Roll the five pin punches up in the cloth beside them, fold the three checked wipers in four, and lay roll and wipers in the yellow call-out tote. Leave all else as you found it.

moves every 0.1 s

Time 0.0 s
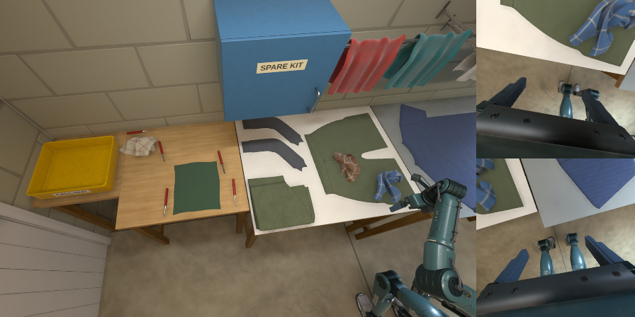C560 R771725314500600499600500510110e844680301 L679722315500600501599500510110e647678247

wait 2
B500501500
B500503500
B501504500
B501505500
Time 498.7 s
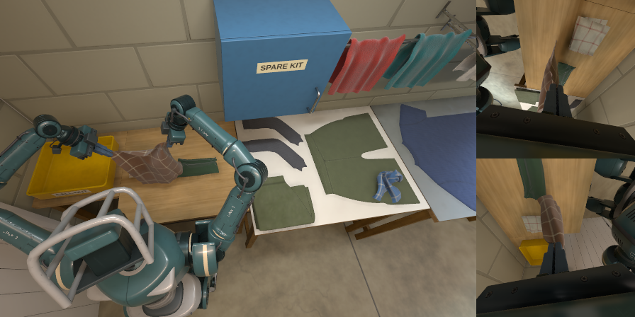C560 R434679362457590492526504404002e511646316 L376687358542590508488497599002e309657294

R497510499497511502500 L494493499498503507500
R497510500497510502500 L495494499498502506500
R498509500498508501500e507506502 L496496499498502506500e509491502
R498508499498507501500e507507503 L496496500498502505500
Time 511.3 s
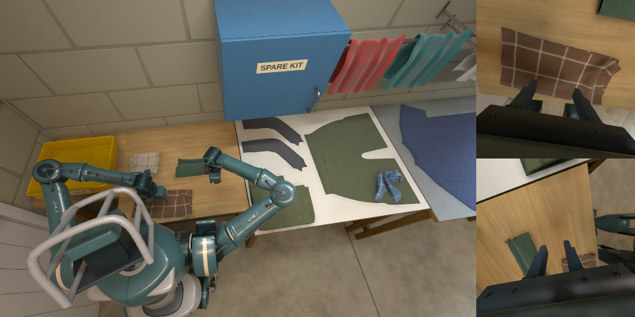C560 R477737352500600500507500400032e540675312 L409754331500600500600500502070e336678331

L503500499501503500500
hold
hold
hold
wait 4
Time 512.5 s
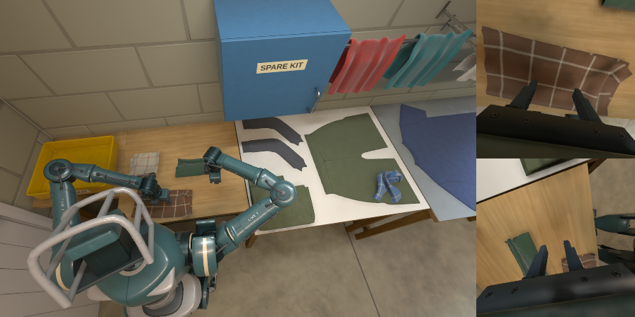C560 R477737352500600500507500400032e540675312 L410766333500600500600500501070e339683334

L502522503e505509505
L500511501
L500506500
L500505500
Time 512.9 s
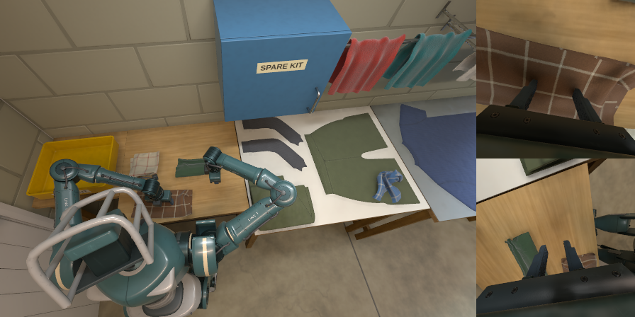C560 R477737352500600500507500400032e540675312 L410771333500600500600500501070e341686336

L500503500
hold
L500502500500500500495
hold
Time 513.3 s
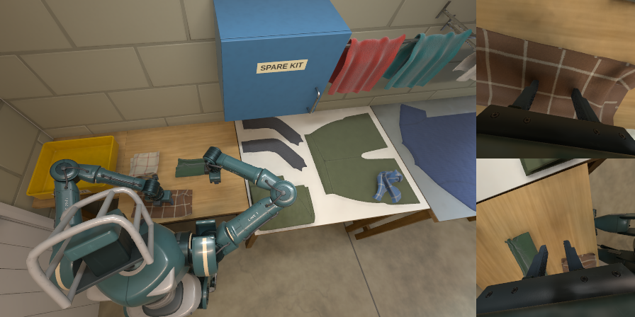C560 R477737352500600500507500400032e540675312 L411772333501600500600499501065e341687336

L499501499
L499501499500500501494
hold
L499501500
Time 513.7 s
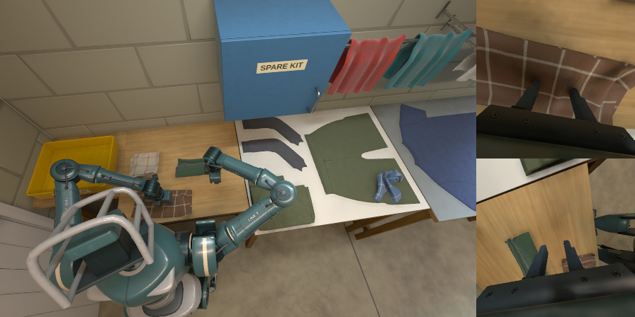C560 R477737352500600500507500400032e540675312 L411772333500600500600500501059e341687336

hold
L499501500500500500495
hold
hold
hold
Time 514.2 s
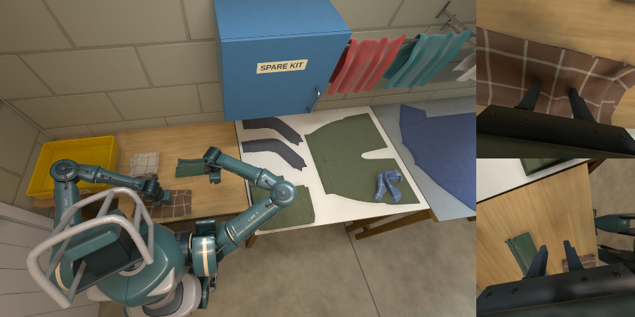C560 R477737352500600500507500400032e540675312 L411772333501600501600499501054e341687336

L499501500499500501495
hold
hold
hold
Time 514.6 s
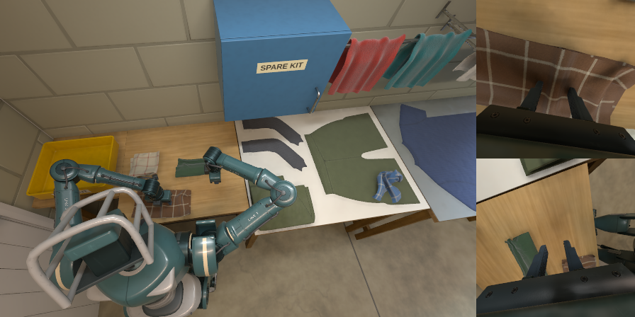C560 R477737352500600500507500400032e540675312 L410772333500600500600500501049e341687336

L499501500500500500495
hold
hold
hold
L500501500500500501495
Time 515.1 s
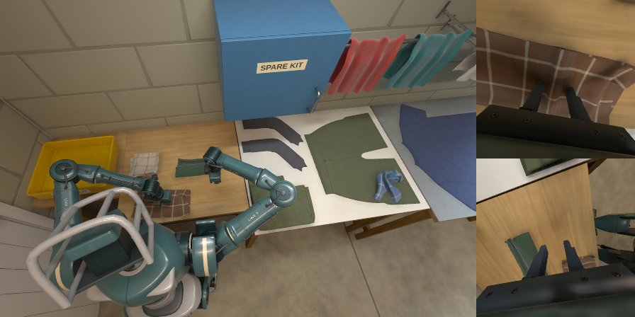C560 R477737352500600500507500400032e540675312 L410772333501600500600499501044e340687335

hold
hold
hold
L500501499500500500494
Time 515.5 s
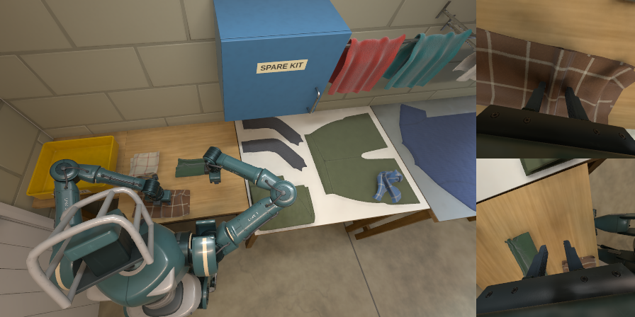C560 R477737352500600500507500400032e540675312 L410772333500600500600500501039e341687336

hold
L499501500
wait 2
L500501500500500501496
hold
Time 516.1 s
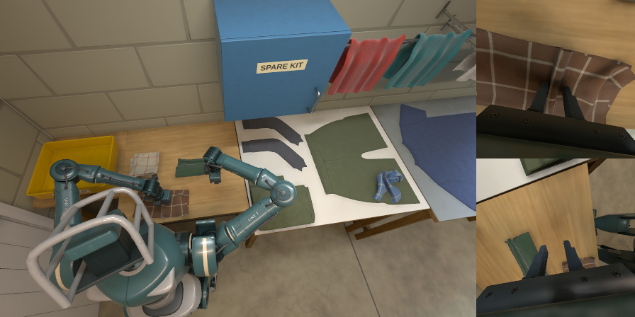C560 R477737352500600500507500400032e540675312 L410772333500600500600500501030e341687336

hold
hold
L499501500500500500494
hold
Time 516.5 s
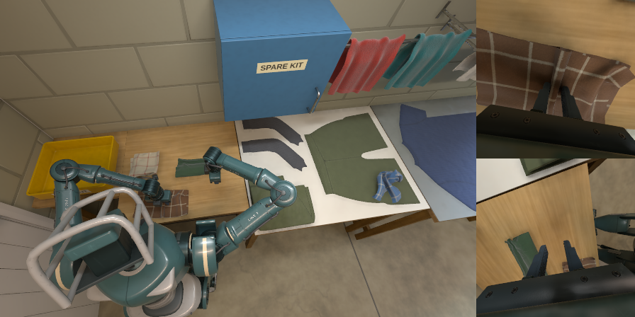C560 R477737352500600500507500400032e540675312 L410772333500600500600500501023e341687336

hold
hold
L500501500500500500495
hold
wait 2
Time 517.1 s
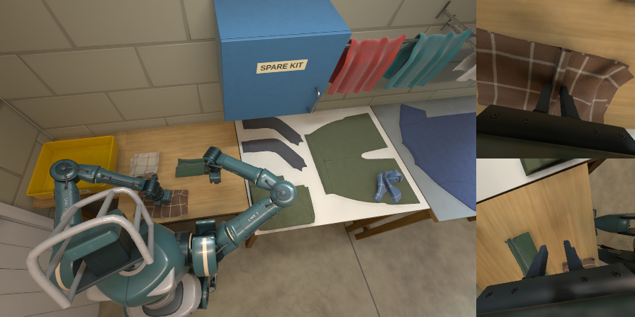C560 R477737352500600500507500400032e540675312 L410772333501600500600499501019e341687336

L499501500500500501495
hold
hold
L500501500500500500495
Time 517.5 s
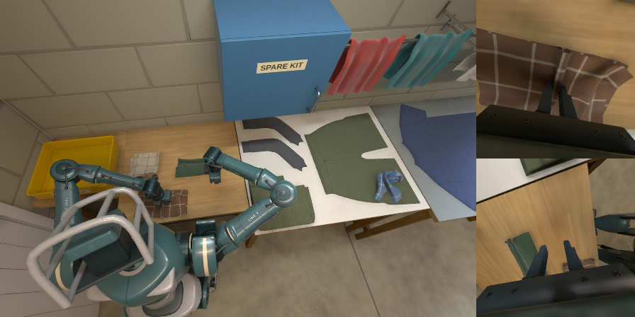C560 R477737352500600500507500400032e540675312 L410772333500600500600500501014e341687336

hold
hold
L499501500500501500494
hold
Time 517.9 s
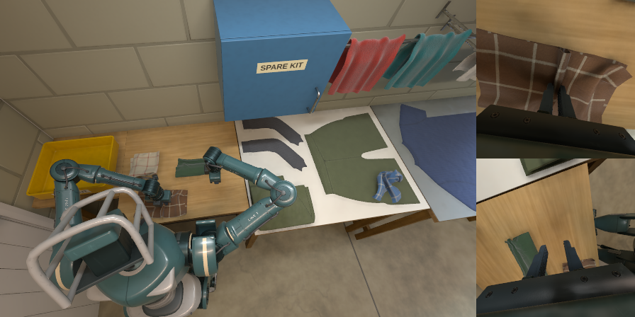C560 R477737352500600500507500400032e540675312 L411772333500600500600500501010e341687336

hold
hold
L500501499500500500495
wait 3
L500493500
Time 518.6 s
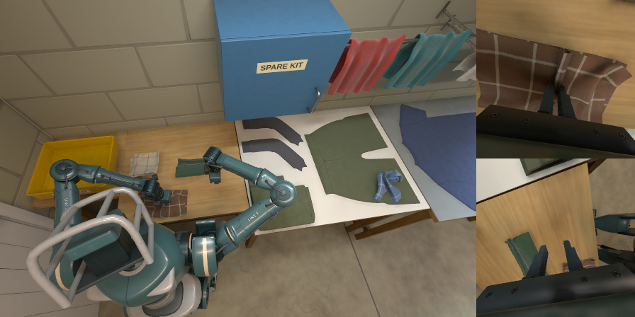C560 R477737352500600500507500400032e540675312 L410772333500600500600500500009e341687336

L500486500
L500482500
L500481500
L500482500
